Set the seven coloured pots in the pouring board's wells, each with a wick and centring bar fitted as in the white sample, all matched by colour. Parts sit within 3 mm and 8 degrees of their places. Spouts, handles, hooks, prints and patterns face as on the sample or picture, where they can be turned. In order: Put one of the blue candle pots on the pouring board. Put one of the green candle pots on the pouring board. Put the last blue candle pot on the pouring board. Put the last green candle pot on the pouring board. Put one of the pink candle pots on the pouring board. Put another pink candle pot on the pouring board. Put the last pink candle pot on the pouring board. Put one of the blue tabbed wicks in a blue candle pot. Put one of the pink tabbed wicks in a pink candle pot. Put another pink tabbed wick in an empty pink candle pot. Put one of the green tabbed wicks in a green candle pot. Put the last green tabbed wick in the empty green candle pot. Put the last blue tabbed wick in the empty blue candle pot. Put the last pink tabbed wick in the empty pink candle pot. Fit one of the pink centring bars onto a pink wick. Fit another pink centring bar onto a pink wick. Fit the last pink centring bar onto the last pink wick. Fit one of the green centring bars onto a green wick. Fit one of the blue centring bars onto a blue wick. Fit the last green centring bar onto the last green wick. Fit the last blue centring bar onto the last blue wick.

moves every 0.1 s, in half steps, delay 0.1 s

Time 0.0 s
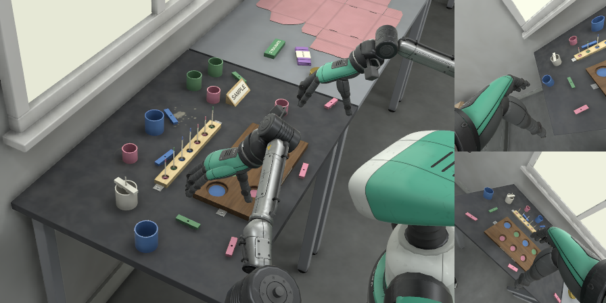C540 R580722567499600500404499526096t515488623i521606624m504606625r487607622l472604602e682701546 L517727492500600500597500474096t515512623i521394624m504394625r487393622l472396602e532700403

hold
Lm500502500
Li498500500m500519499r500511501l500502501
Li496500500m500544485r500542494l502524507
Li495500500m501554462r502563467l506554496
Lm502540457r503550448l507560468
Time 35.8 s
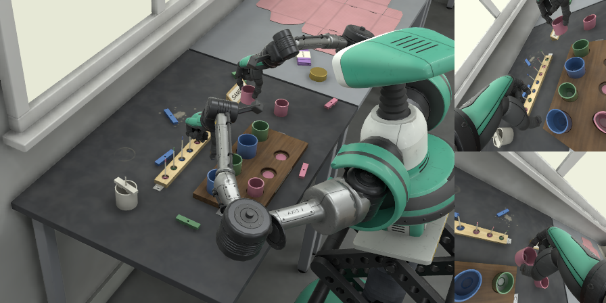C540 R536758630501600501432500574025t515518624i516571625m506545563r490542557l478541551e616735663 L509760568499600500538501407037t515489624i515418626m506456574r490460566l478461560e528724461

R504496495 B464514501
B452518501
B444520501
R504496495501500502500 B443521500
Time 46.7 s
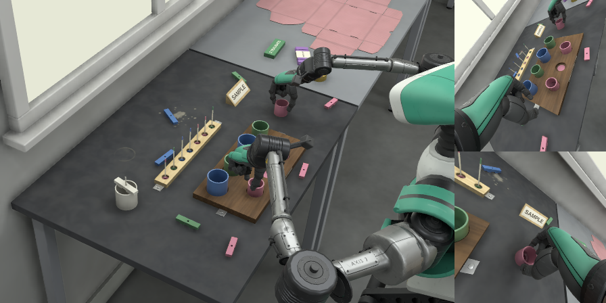C540 R566786656501600501421500561025t515518625i515572625m506543574r490540565l479539559e671739638 L536760538499600500538501408009t515471624i515437626m506456574r490460566l478461560e555724432

R495454474t501512498i501490498m500500497l501500497 Lt500498500i500501500m500501500r501500500l501500500
R491438446t501513498i502489498m500500497r500500497l501501497 Lt500497500i500502500r501500500
R482432409m500500497r500500497l501500497 Lt500495499i500504499m500500499r500500498l500500499
R477438384m500500497l500500498 Lt500501500i500499500m500500501r499500501l500500501
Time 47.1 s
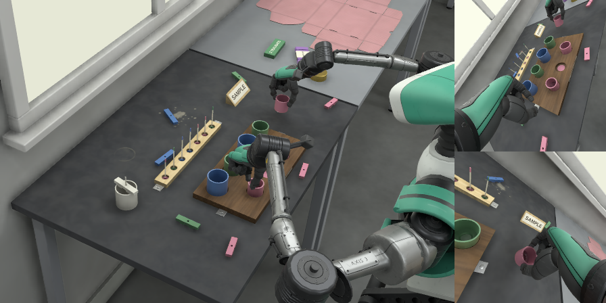C540 R565775646500600501421500561024t515519624i516572625m506544569r490540561l479540555e669738639 L536760538499600500538501408002t515467624i516443624m506457573r491460565l479461559e555724432

R475452369m500500497r500501497l500500498e444494498 Lt500501501i500496501l500500501
R473464363e432496494 Li499495501l500500501
R474478360m500500497r500501497l500501498e421500489
R473488358e412504481
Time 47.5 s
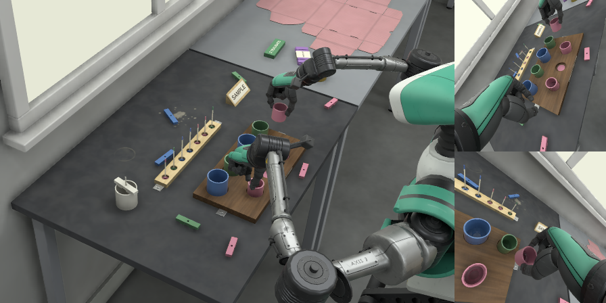C540 R559767618500600501421499561024t515519624i516572625m506544566r490541558l479540553e655737637 L536760538499600500538501408005t515468625i516439625m506457575r490460566l479461560e555724432

R473498358e407508474
R474506360m500501498r500501499l500501499e403510465
R477532372499498498500e412518459
R480550392e427524461
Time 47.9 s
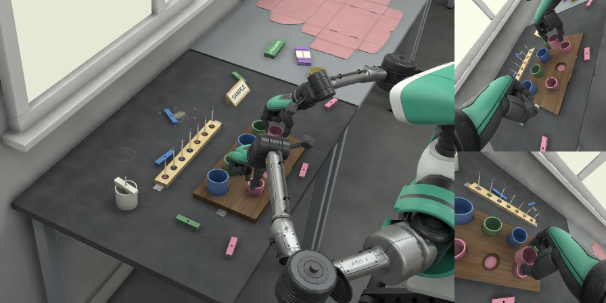C540 R554769590500600501421500561024t515519624i516572625m506544563r490542557l478541551e636739630 L536760538499600500538501408005t515468625i515439625m506457575r490460566l478461560e555724432

R488554429m500501499r500501499
R494544466
R499524491
hold
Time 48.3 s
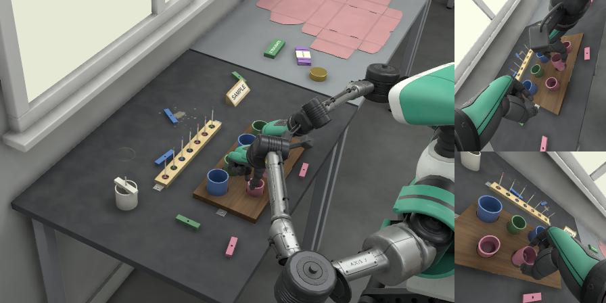C540 R553779580501600501421500561024t515519624i516572625m506545562r490543556l478541551e630744626 L536760538499600501538501408005t515468625i515439625m506457575r490460566l478461560e555724432

hold
R500500500
hold
hold
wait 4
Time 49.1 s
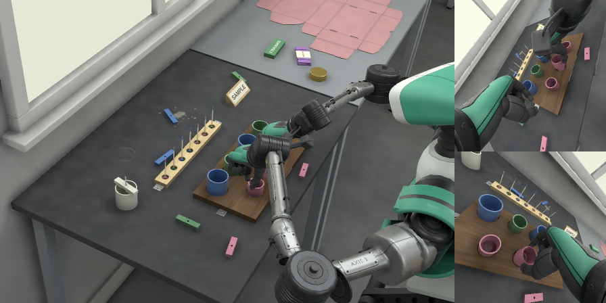C540 R553779580501600501421500561024t515519624i516572625m506545562r490543556l478541551e630744626 L536760538499600501538501408005t515468625i515439625m506457575r490460566l478461560e555724432

L503500501
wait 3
R500506500
R498516501499500498500
R498524501
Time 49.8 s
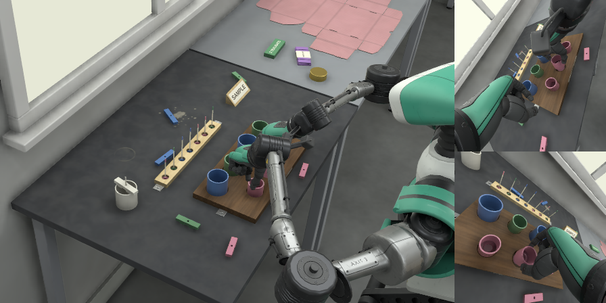C540 R552780580501600501421500561024t515519624i516572625m506545562r490543556l478541551e631744626 L536760538499600501538501408005t515468625i515439625m506457575r490460566l478461560e555724432

R498524501499500498500
R500518500t502512498i500489498
R500512500 L500498500
R500506500
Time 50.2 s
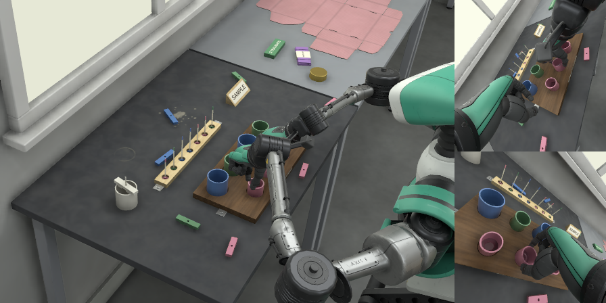C540 R552784580502600500421501561024t515519624i515572625m506545562r490543556l478541551e631746626 L536760538499600501538501408005t515468625i515439625m506457575r490460566l478461560e555724432

hold
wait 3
Rt500506499i501494499
R501500502500502500500t499500500i500499500
Rt500499500i500501500
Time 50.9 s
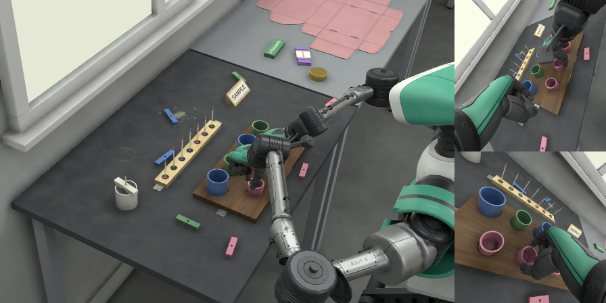C540 R552785580502600500421501561025t516519624i514572625m506545562r490543556l478541551e631746626 L536760538499600501538501408005t515468625i515439625m506457575r490460566l478461560e555724432

R502498499500500500500t500499500i500502500
R502490499t500498500i500502500
R500480500t500497500i500503500
R500462500t500493500i500508500m500499504r500500503l500500502
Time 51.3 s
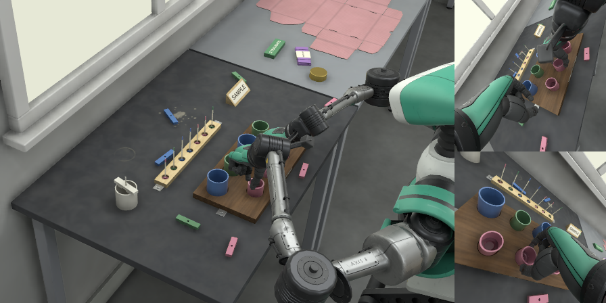C540 R552783580502600500421501561029t516516625i514575625m506545562r490543556l478541551e631746626 L536760538499600501538501408005t515468625i515439625m506457575r490460566l478461560e555724432

R500450500t500495500i501507500m500498507r500499504l500499503
R502456499m500498507r500497504l501498506e493476500
R499468498m500500506r500498505
Rt499500500m500500505r500500504l500500503
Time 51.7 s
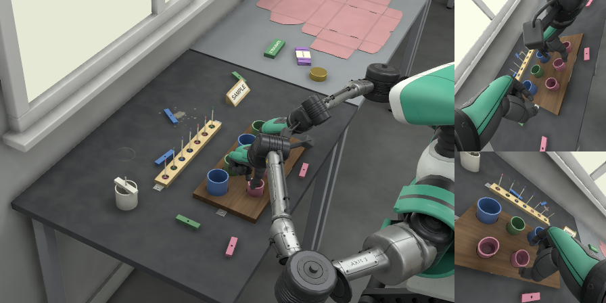C540 R552775580502600500421501561036t516511625i515582625m506543570r490540561l479539557e630742626 L536760538499600501538501408005t515468625i515439625m506457575r490460566l478461560e555724432

R500494500r500501503l500500502
Rr500500502l500500502
Rr500500502
R498498501t500503500i500497500
R487492506500498500500t500508500i500492500
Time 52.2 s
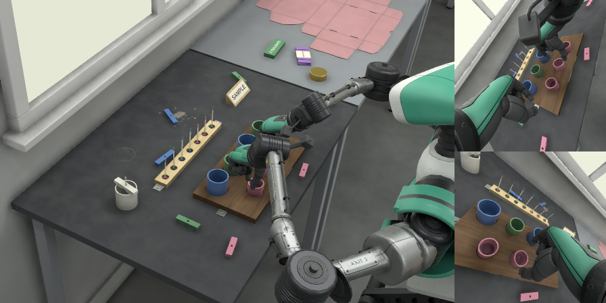C540 R552774580502600500421501561036t515512625i515581625m506543574r490541565l478539559e629742626 L536760538499600501538501408005t515468625i515439625m506457575r490460566l478461560e555724432

R467484512501496502500t500512500i500488500
R435478525502494503500t500511500i500488500
R405474538503492505500t500510500i500488500
R383470544503490508500t500510500i500494500e460478471
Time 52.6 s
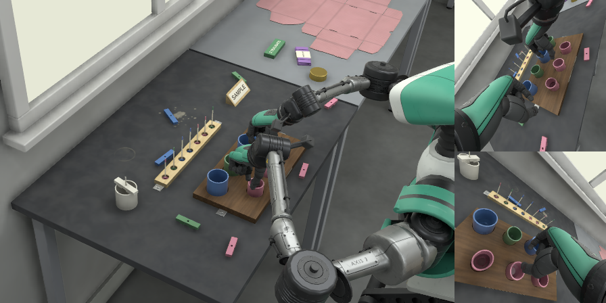C540 R540770585501600502418500558016t515525625i515567626m506543574r490541565l478539559e625740623 L536760538499600500538501408005t515468625i515439625m506457575r490460566l478461560e555724432

R374470548503488508500t500504500i500495500e454474466
R372470549503488508500t500502500i500498500e448474457
R375476550505488508500t501504499i501493499e445478448
R380480547504488509500t500502500i500499500e446478439
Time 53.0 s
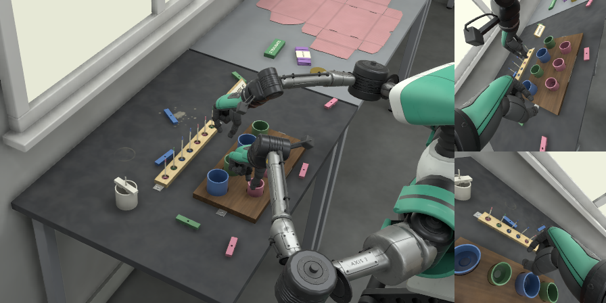C540 R514764595497600504414495551007t515531625i515561626m507543574r490541565l478539559e615734614 L536760538499600500538501408005t515468625i515439625m506457575r490460566l478461560e555724432

R394494542504490509500
R426522529
R457546518503498505500
R481550508502498503500
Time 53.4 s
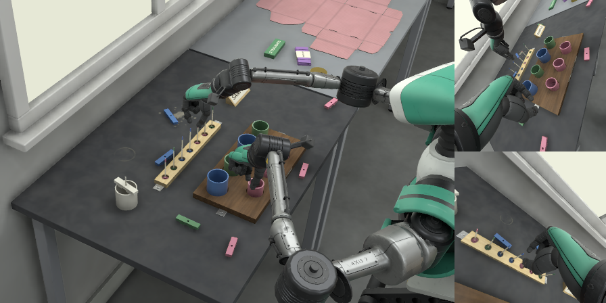C540 R498767601493600505412492547006t515532625i515561626m506543574r490541565l478539559e607733603 L536760538499600500538501408005t515468625i515439625m506457575r490460566l478461560e555724432

R495540503
R500520500
hold
hold
